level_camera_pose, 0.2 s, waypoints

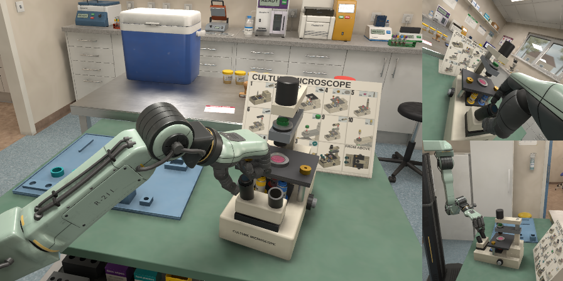R 82 383 580, 26 94 24, 78 -35 52, 24, tips 20 26 148, 19 86 150, 8 52 83, -14 50 73. Camera 561, 1 45 89, 100 -3 0
R520596395526594524578465552024t500500500i500500500m500500500r500500500

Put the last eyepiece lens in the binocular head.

R520593394525594524579466552024m500500503r500499505
